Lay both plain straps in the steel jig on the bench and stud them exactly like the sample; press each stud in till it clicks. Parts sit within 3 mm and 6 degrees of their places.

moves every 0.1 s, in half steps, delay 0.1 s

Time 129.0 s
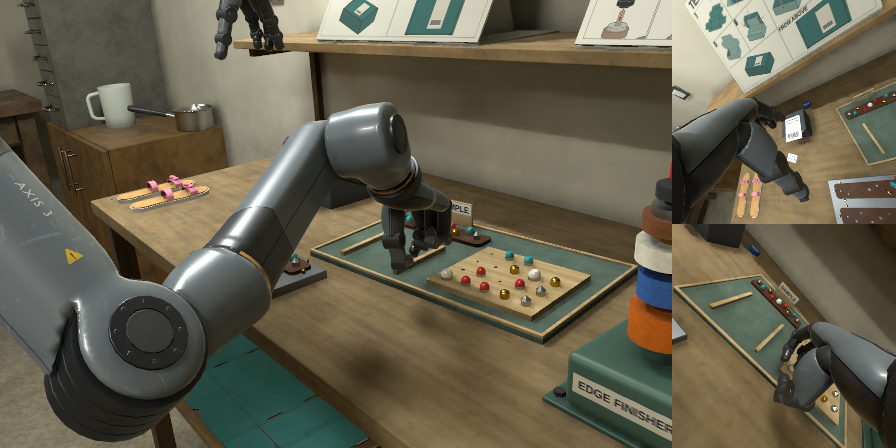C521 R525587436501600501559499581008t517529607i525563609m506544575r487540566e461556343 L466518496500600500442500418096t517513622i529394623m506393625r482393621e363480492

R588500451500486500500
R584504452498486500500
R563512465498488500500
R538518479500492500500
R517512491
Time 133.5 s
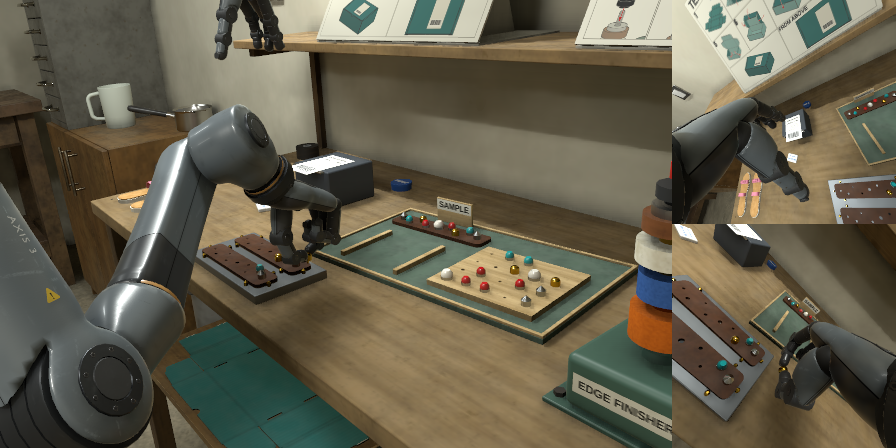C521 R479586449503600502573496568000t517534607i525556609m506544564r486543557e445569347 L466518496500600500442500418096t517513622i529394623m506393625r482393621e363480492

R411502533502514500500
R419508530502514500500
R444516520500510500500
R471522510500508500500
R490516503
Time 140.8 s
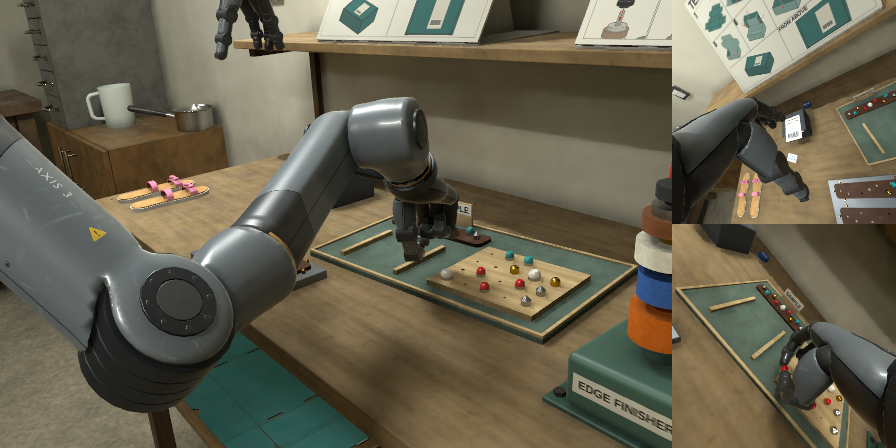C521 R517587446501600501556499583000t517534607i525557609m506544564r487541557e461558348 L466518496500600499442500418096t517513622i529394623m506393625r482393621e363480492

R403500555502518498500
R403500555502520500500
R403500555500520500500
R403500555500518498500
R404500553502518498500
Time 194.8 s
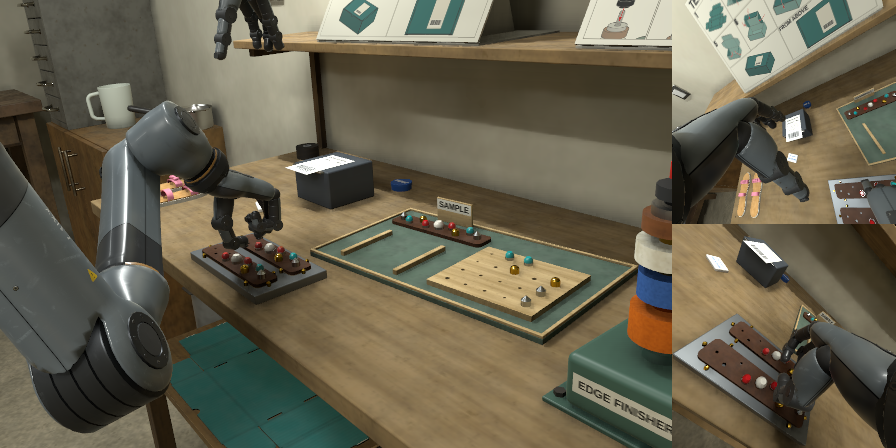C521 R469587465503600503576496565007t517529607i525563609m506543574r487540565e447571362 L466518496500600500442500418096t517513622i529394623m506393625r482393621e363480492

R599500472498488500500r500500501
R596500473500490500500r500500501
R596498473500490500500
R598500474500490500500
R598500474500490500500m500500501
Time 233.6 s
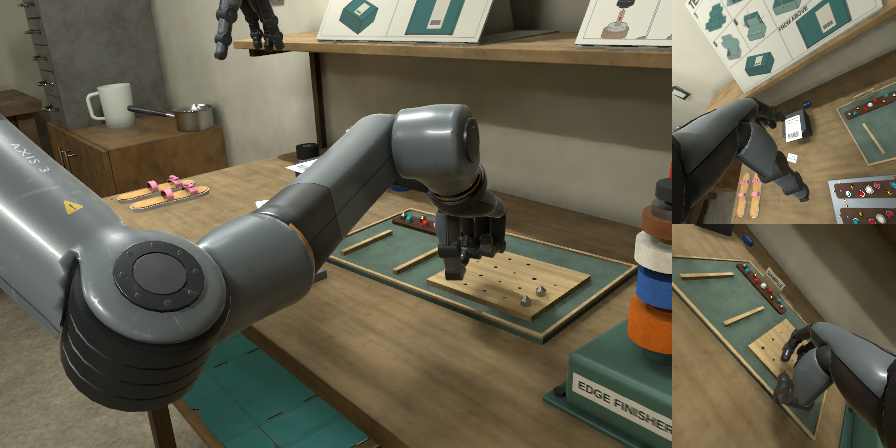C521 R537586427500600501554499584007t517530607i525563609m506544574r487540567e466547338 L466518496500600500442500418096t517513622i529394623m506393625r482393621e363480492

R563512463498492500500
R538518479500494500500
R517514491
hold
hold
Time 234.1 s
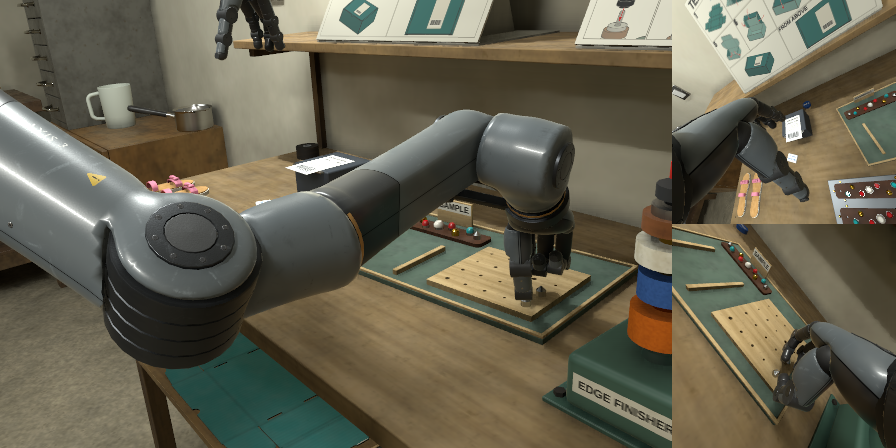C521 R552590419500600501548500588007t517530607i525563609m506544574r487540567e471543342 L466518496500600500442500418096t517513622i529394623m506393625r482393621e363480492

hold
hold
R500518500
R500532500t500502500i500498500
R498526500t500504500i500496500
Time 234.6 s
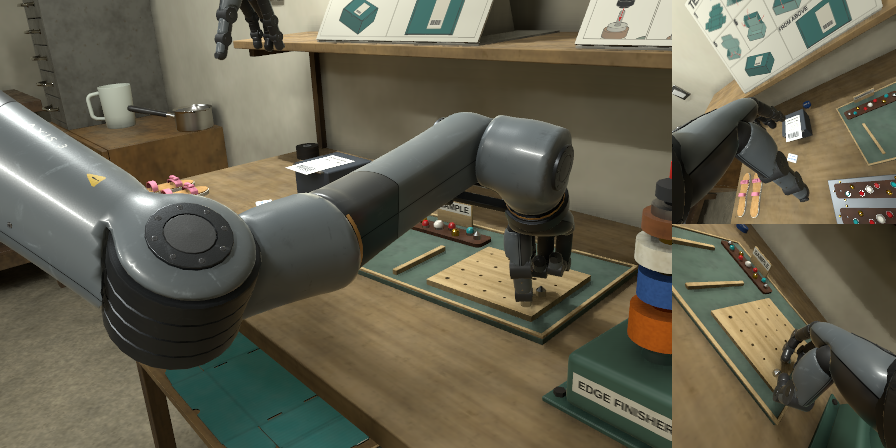C521 R551592419500600500548500587007t517530607i525563609m506544574r487540567e470545343 L466518496500600500442500418096t517513622i529394623m506393625r482393621e363480492

R500510502i500496500
Rt500503500i500495500
R500500500t500502500i500495500
Rt500497500i500495500
Rt500500499i500499499
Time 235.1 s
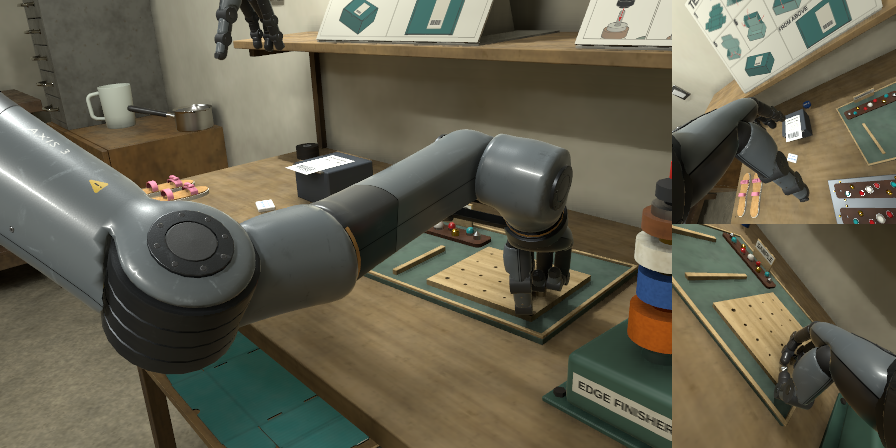C521 R551595419500600500548500587001t517533608i525557609m506544574r487540567e470545343 L466518496500600500442500418096t517513622i529394623m506393625r482393621e363480492

Rt501503498i500498498m500500498r500500498
Rt501507497i500497497m500500497r500500497
Rt501506498m500500497r500500497
Rt501506499i500495498m500500497r500500497
Rm500500497r500500497
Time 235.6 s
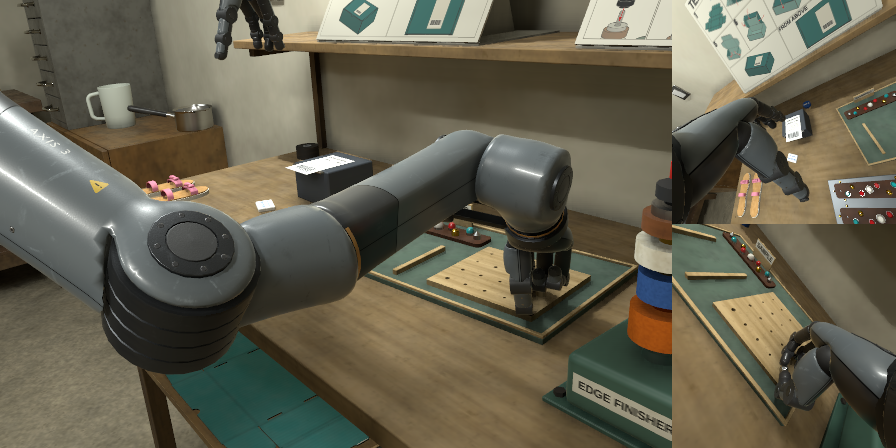C521 R552595419500600500548500587000t517534606i525557608m506544571r487540564e470545343 L466518496500600500442500418096t517513622i529394623m506393625r482393621e363480492

Rm500500497r500500497
Rm500500497r500500497
R500500500
R500498500m500500497r500501497
R500492500
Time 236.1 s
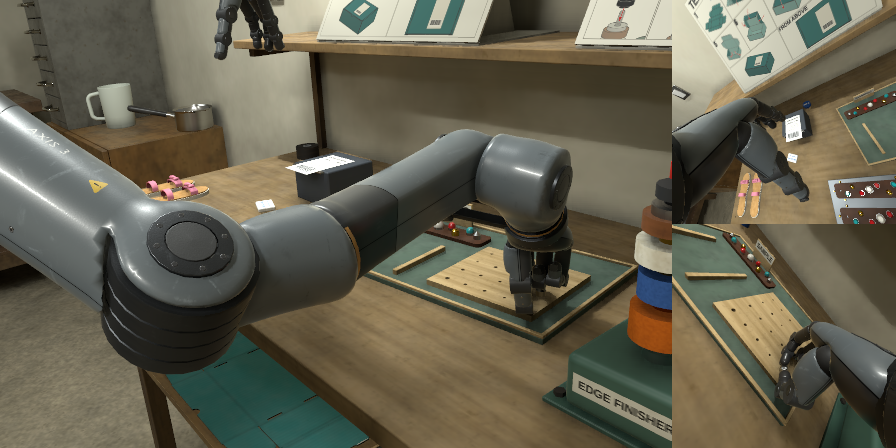C521 R551594419500600500548500587000t517534607i525557609m506544567r487541559e470545343 L466518496500600500442500418096t517513622i529394623m506393625r482393621e363480492

R498484500
R496472502m500501498r500501499
R489466509
R464470527500502500500
R436478547500504500500
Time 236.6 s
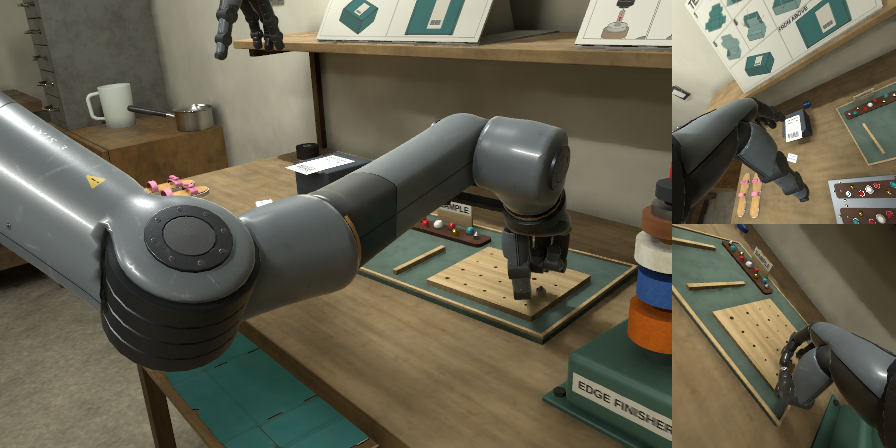C521 R550589420500600500549500587000t517534607i525557609m506545564r487542557e471544342 L466518496500600500442500418096t517513622i529394623m506393625r482393621e363480492

R419488560500508500500
R415496566500510500500
R415500566502510498500
R415502566502512498500
R415500564502512500500t501506498i500493496r500501500
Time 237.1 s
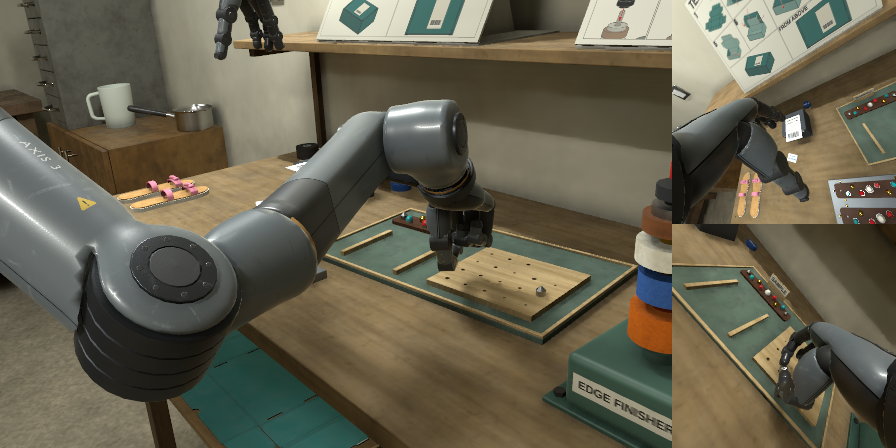C521 R530586435501600501555499583000t517534607i525557609m506545564r486542557e466549340 L466518496500600499442500418096t517513622i529394623m506393625r482393621e363480492

R415498564500510500500
R413500565500510500500
R413500565502510500500
R415500564502510500500
R415500564500510500500
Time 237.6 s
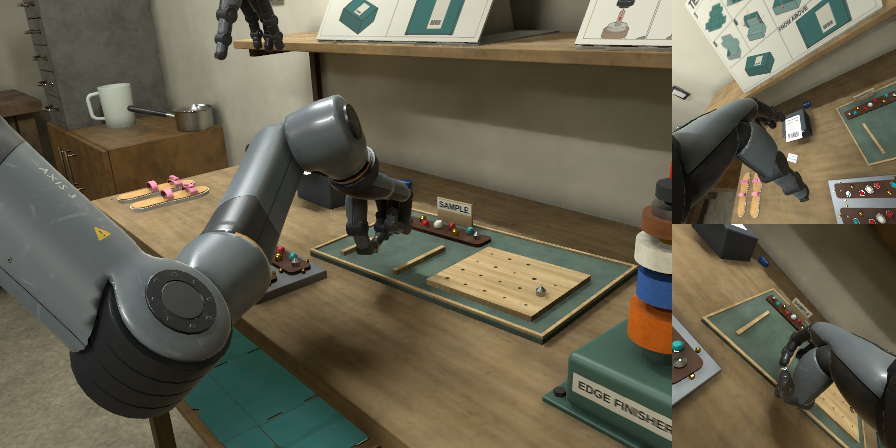C521 R504586454502600502565497576000t517534607i525557609m506545564r486543557e461559352 L466518496500600500442500418096t517513622i529394623m506393625r482393621e363480492

R415500566500510498500
R415500566502512498500
R415500564502512500500
R415500564500510500500
R415500564500510500500
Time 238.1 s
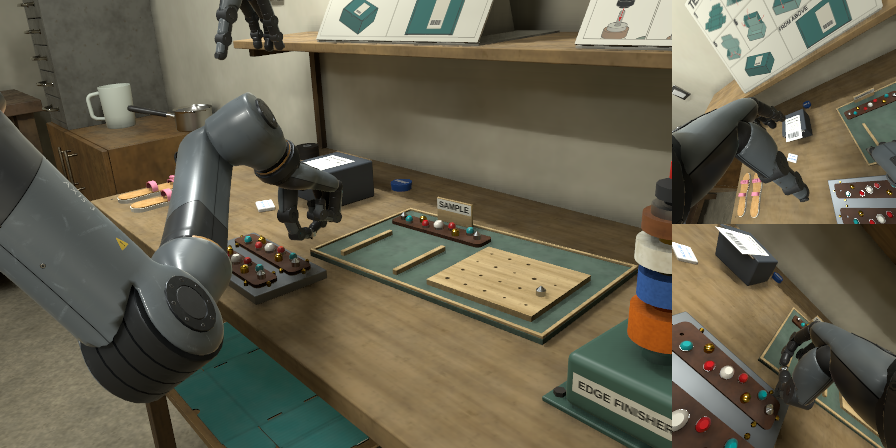C521 R481586472503600503573496569000t517534607i525557609m506545564r486543557e455566369 L466518496500600500442500418096t517513622i529394623m506393625r482393621e363480492

R415500564500510498500e474510572
R421502558500510498500e475506568
R432508551502512500500e473504558
R453516534502510500500
R475520518502506500500
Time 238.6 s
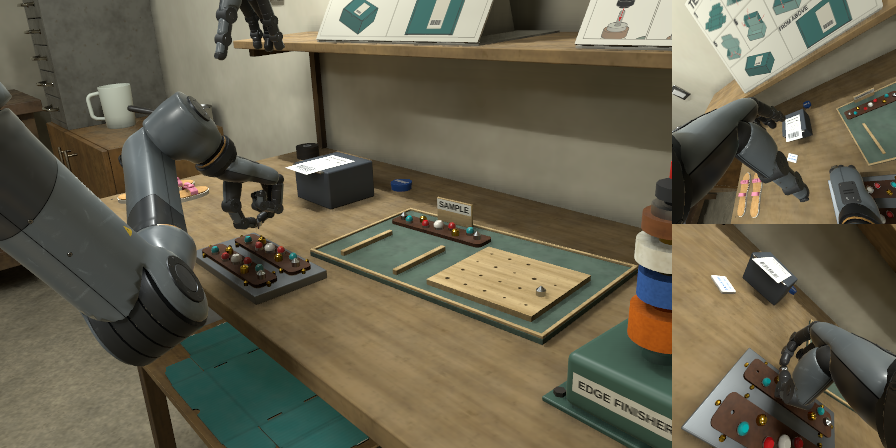C521 R460588488504600503580495560000t517534607i525557609m506545564r486543557e448568386 L466518496500600500442500418096t517513622i529394623m506393625r482393621e363480492

R489514507
hold
R500500498500500500500
hold
R500500500i499492495
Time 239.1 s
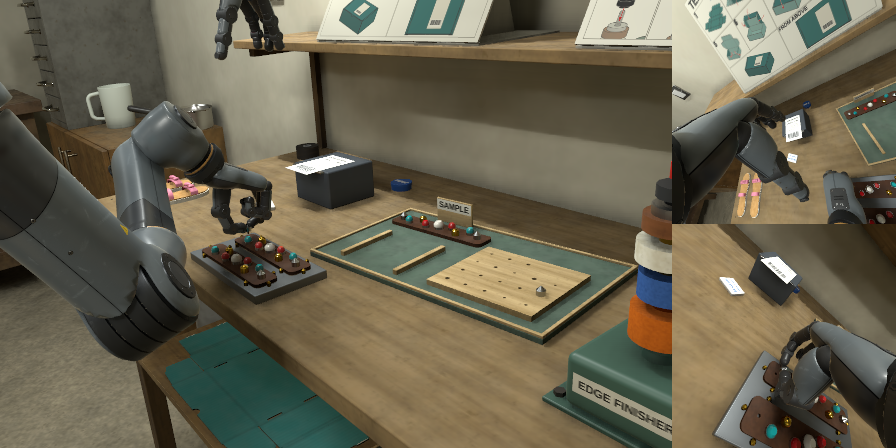C521 R458590489504600503581495559000t517534607i525557609m506545564r486543557e447569386 L466518496500600500442500418096t517513622i529394623m506393625r482393621e363480492

R498506500500502500500t501509497i499490494
R496512502i499489494
R496514500t502510496
R498514500t502506497i499492495
Rt502504498i500494496
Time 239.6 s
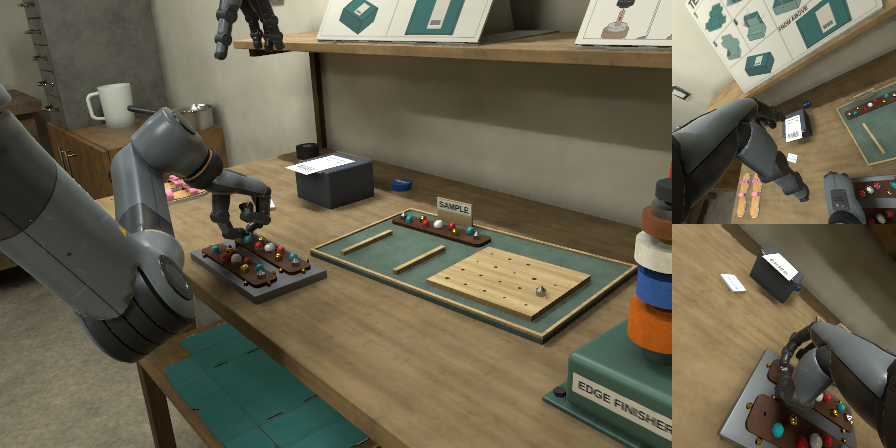C521 R457592489504600503581495558000t516534608i525556609m506545564r486543557e446569386 L466518496500600499442500418096t517513622i529394623m506393625r482393621e363480492

R500504500
hold
hold
R500506500
R500510500
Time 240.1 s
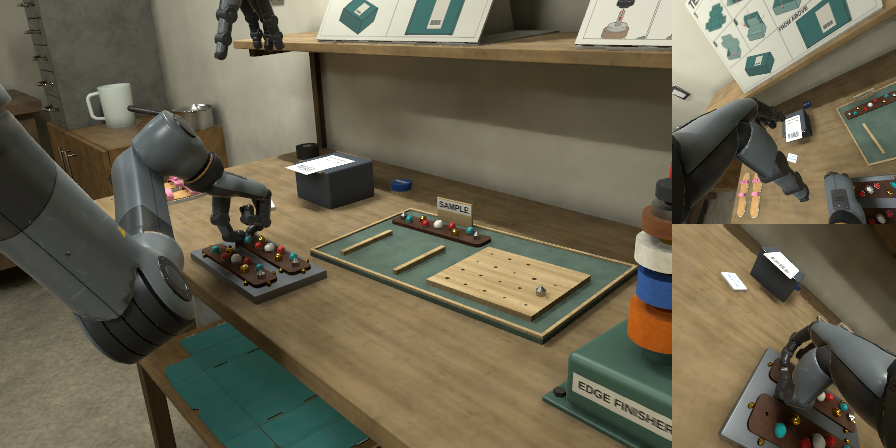C521 R457594489504600503581495558001t517534607i525556609m506545564r486543557e446569386 L466518496500600500442500418096t517513622i529394623m506393625r482393621e363480492

hold
R500508498t501506498i499494496
Rt502507498i500493496
Rt502508497i500492495
Rt501507498i499493496
R500504500t501502499i500498499
R500500500t500499500i500501500
R500498500t500498500
R500496500t500498500i500502500
R500490500t500497500i500503500
R500482500t500497500i500503500
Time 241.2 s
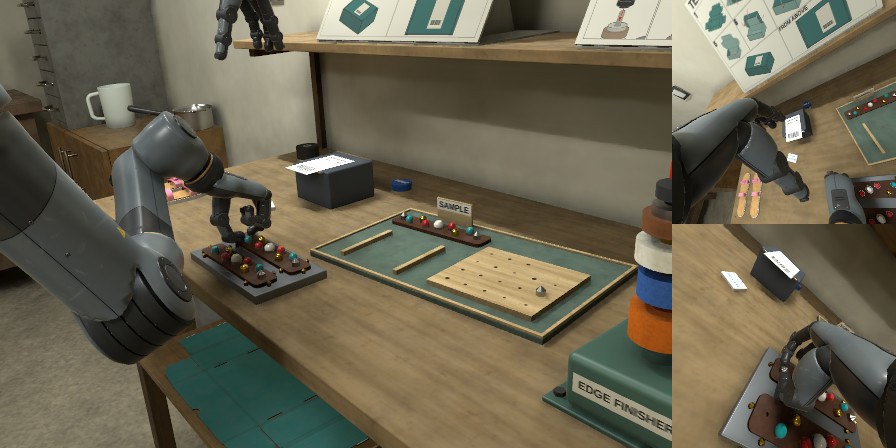C521 R457593489504600503581495558004t517531607i525558609m506545564r486543557e446569386 L466518496500600499442500418096t517513622i529394623m506393625r482393621e363480492

R506472496t500499500i500504500m500499505r500498504
R519468489m500500506r500497506
R547476470498498500500m500500506r500498507
R574486452m500500506r500499505
R587494445500498502500m500499505r500500504e535490441
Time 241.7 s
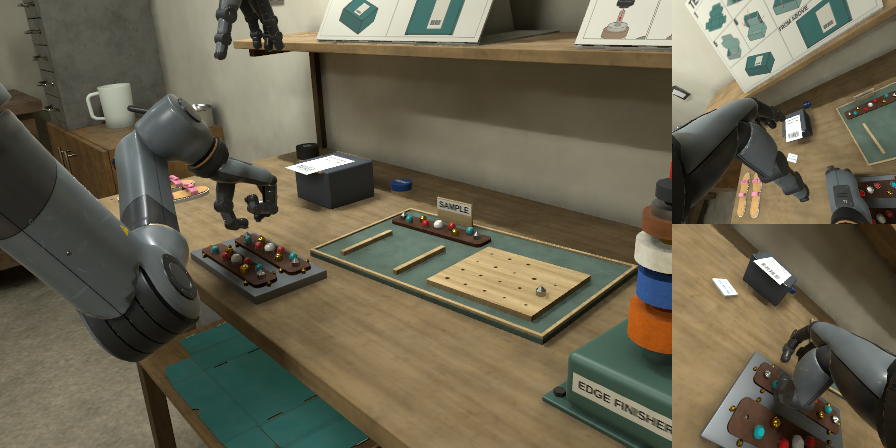C521 R465587485504600502581495559007t517530607i525563609m506544570r487540563e450568381 L465518496501600499442500418096t517513622i529394623m506393625r482393621e363480492

R587498443500496502500
R587500443
R587500443498498500500m500500501
R587500443498498500500
R587500443500498502500
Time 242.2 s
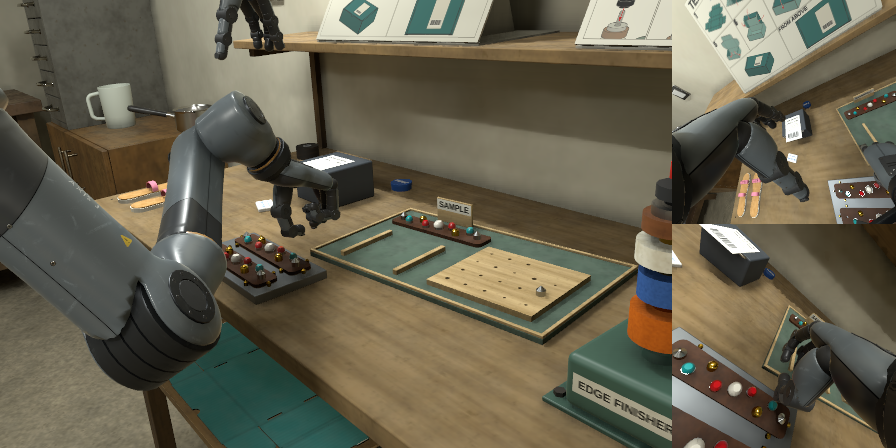C521 R486586471503600502579496561007t517530607i525563609m506543574r487540566e456566368 L466518496500600499442500418096t517513622i529394623m506393625r482393621e363480492

R587500443500496502500
R587500443e522476456
R587500445498498500500e521476460
R587500445e519476463
R587500443500498500500
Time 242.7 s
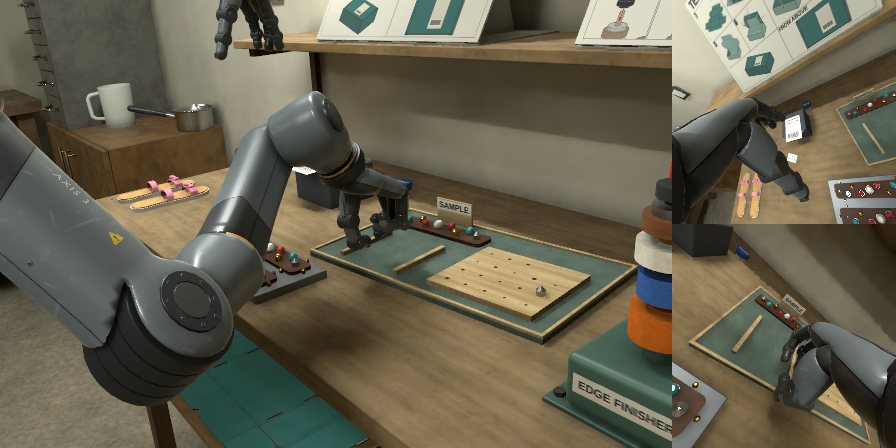C521 R510586455502600501577498563007t517530607i525563609m506543575r487540566e461560356 L466518496500600499442500418096t517513622i529394623m506393625r482393621e363480492

R587498443500498500500
R587498443500498500500
R587500443498498500500
R587500443498498500500
R587500445500498500500
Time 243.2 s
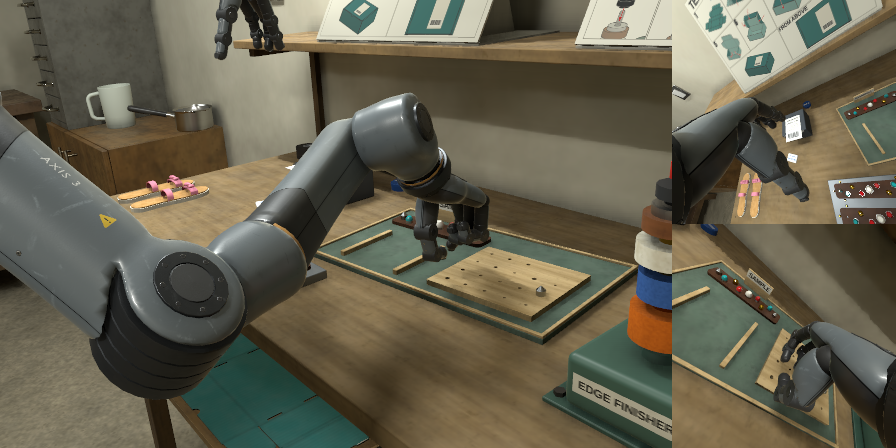C521 R536586438501600500576499565007t517530607i525563609m506543575r487540566e467552348 L466518496500600500442500418096t517513622i529394623m506393625r482393621e363480492

R587502443500498500500
R582504446500498500500
R561512461500498500500
R536520477498498500500
R513514489
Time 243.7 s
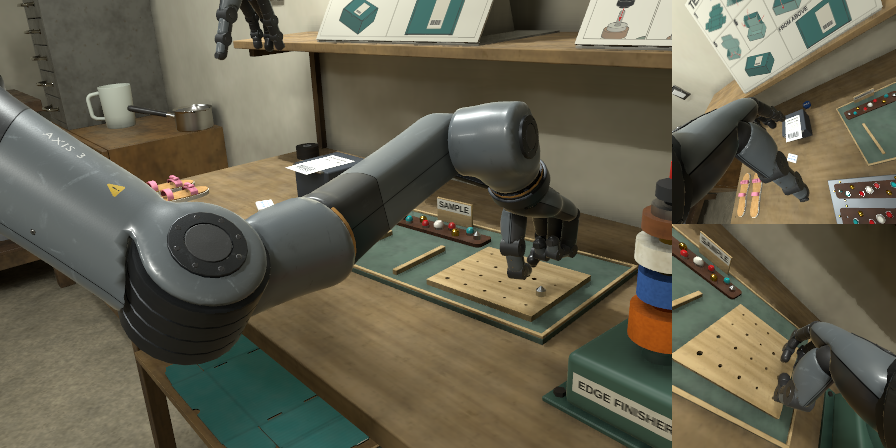C521 R557589425500600500574500567007t517530607i525563609m506543575r487540566e472547350 L466518496500600500442500418096t517513622i529394623m506393625r482393621e363480492

R502504496
hold
hold
R500516500
R500530500t501502500i500498500
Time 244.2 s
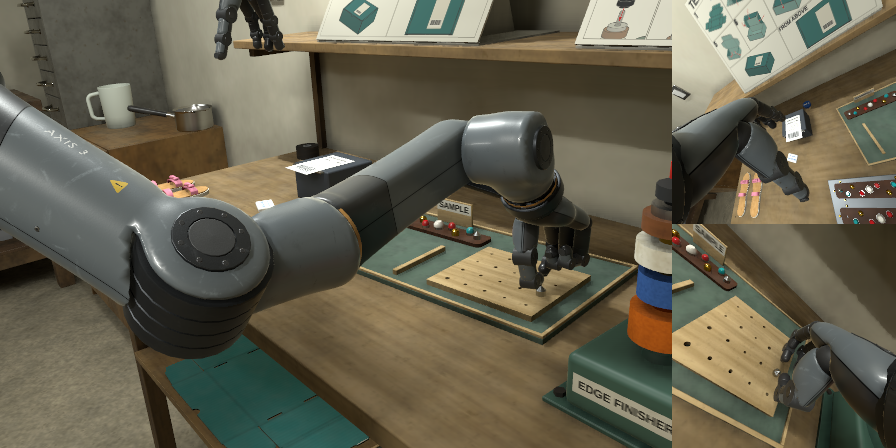C521 R558590424500600500574500567007t517530607i525563609m506543575r487540566e472547350 L466518496500600500442500418096t517513622i529394623m506393625r482393621e363480492

R500524500t501504500i500496500
R500510500i499496500
R500504500t500503500i500495500
Ri500495500
Rt500498500i500500499
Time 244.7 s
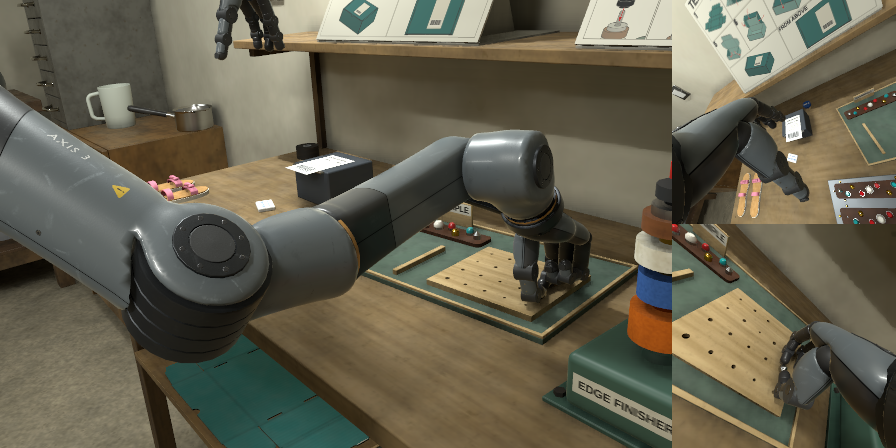C521 R558594424500600500574500567001t518534607i525558609m506543575r487540566e471548351 L466518496500600500442500418096t517513622i529394623m506393625r482393621e363480492

Rt500501499i500499498m500500499r500500499
Rt501504498i500497498m500500497r500500497
Rt501505498i500496498
Rt501505498i500495498m500500497r500500497
Rm500500497r500500497
